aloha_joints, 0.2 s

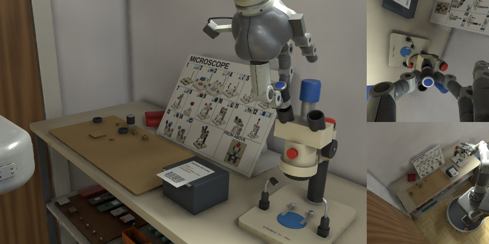R joints 13 11 -35 117 36 49 -105, 523 -308 306, 54 2 -84, 82 19 54, 22, tips 0 -24 175, 30 102 174, 0 21 178, -30 98 176. Torso joints 734. Base. Camera -58 -649 473, 66 67 -34, 71 -70 1
[0.224, 0.191, -0.616, 2.035, 0.634, 0.850, -1.829, 0.15, 0.000, -0.024, 0.175, 0.030, 0.102, 0.174, 0.000, 0.021, 0.178, -0.030, 0.098, 0.176, 0.734, 0.000, 0.000, 0.000]

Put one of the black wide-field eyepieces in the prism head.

[0.234, 0.200, -0.608, 2.039, 0.658, 0.855, -1.860, 0.05, 0.000, -0.009, 0.170, 0.030, 0.108, 0.170, 0.000, -0.001, 0.169, -0.030, 0.098, 0.176, 0.734, 0.000, 0.000, 0.000]
